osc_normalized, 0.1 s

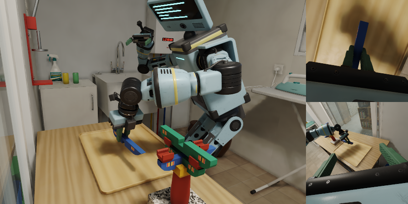R 421 -56 1193, 41 85 -33, 90 -44 -4, 110. L 507 473 844, 14 -34 -93, -90 -43 2, 17. Base. Camera 507 1177 1179, -15 -95 -27, -99 15 4

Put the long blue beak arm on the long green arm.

[0.000, 0.000, 0.000, 0.000, 0.000, 0.000, -1.00, -0.020, 0.059, 0.124, 0.000, -0.001, 0.144, 1.00, 0.000, 0.000, 0.000]
